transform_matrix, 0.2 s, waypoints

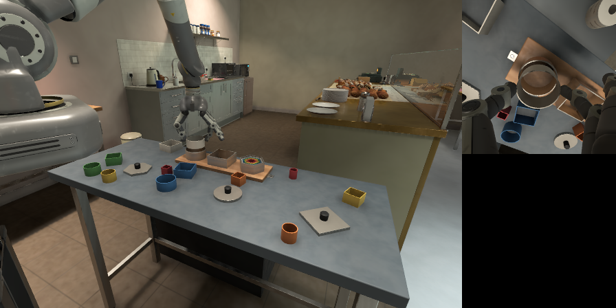R 575 287 959, 0 0 -100, 81 -59 0, 73, tips 0 -50 176, 30 110 168, 0 46 178, -30 111 168. Base. Camera 77 -549 1271, 59 71 -38, 77 -64 0
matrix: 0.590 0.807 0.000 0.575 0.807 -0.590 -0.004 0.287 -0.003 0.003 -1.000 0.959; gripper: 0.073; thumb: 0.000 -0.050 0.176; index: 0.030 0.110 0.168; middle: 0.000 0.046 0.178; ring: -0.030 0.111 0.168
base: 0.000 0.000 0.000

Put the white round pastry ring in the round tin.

matrix: 0.590 0.807 0.000 0.574 0.807 -0.590 0.000 0.288 0.000 0.000 -1.000 0.956; gripper: 0.058; thumb: 0.000 -0.047 0.176; index: 0.030 0.111 0.168; middle: 0.000 0.042 0.177; ring: -0.030 0.110 0.168
